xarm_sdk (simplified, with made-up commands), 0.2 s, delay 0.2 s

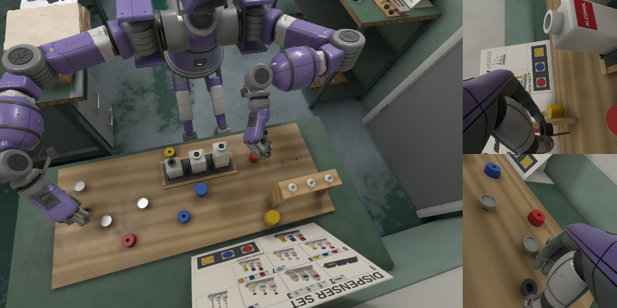R 537 -471 52, 0 0 -100, 87 50 0, 38, tips 15 21 125, 24 73 126, 7 73 126, -10 41 66. L 519 111 151, 53 45 -72, -64 77 0, 12, tips 15 -27 124, 15 -64 126, 6 -44 69, -10 -40 61. Base. Camera 769 -112 766, -39 17 -90, 26 96 7
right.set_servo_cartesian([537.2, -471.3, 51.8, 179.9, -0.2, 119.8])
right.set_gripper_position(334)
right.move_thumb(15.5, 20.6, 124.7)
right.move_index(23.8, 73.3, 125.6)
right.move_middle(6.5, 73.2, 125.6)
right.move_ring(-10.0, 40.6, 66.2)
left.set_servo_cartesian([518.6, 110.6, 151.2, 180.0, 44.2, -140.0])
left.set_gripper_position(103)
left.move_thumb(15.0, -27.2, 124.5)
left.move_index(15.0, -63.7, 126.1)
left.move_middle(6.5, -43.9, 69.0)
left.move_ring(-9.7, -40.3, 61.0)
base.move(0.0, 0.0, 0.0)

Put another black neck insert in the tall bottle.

right.set_servo_cartesian([537.1, -471.5, 51.3, 179.9, -0.2, 119.8])
right.set_gripper_position(330)
right.move_thumb(15.5, 20.5, 124.8)
right.move_index(23.7, 72.6, 125.6)
right.move_middle(6.5, 73.3, 125.6)
right.move_ring(-10.0, 40.7, 65.7)
left.set_servo_cartesian([483.4, 23.6, 187.4, 179.8, 44.1, -140.1])
left.set_gripper_position(0)
left.move_thumb(15.1, -32.7, 123.5)
left.move_index(15.4, -58.2, 124.8)
left.move_middle(6.4, -43.8, 68.8)
left.move_ring(-9.7, -40.3, 60.9)
